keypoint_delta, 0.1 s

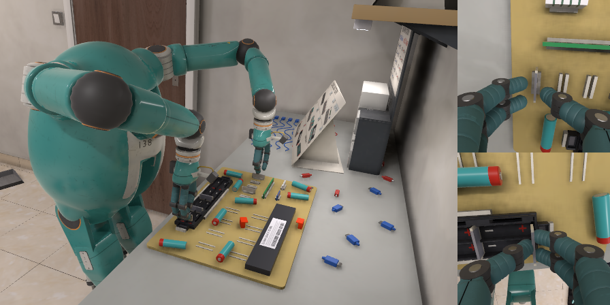R -84 503 789, -3 100 -7, -35 -8 -93, 0, tips 0 -8 145, 12 7 146, -12 7 146. L 134 499 1083, 3 100 7, -36 8 -93, 13, tips 0 16 145, 12 -15 146, -12 -15 146. Base. Camera 550, 2 38 92, 100 -6 0

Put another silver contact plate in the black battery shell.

R500504497501500502500500502t500514493i500488495m500489495 L500513500502500504498500496t500500500i500500500m500500500 B500500500
